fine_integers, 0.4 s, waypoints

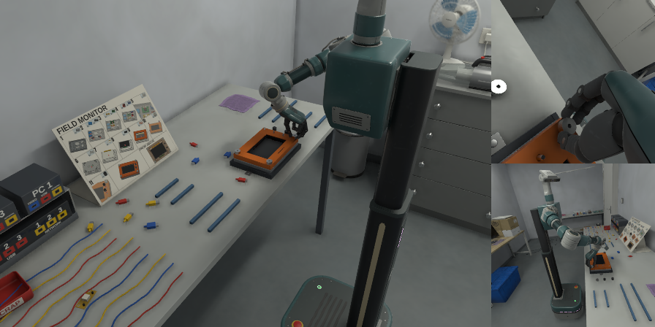R 359 -273 870, 0 0 -100, -88 -47 0, 15, tips 16 31 124, 24 61 125, 6 62 125, -10 41 58, -22 41 52. Base. Camera -233 1048 1715, 44 -70 -57, -85 -52 -2
35884,-27283,87015,-26916,16168,-62,1493,1602,3144,12429,2425,6054,12544,592,6220,12525,-983,4104,5754,-2199,4113,5202,0,0,0

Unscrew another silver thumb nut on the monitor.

35820,-27396,86896,-19874,24339,-56,2182,1541,2804,12412,2435,6481,12547,594,6592,12531,-1009,4050,5796,-2128,4072,5172,-15,3,-1
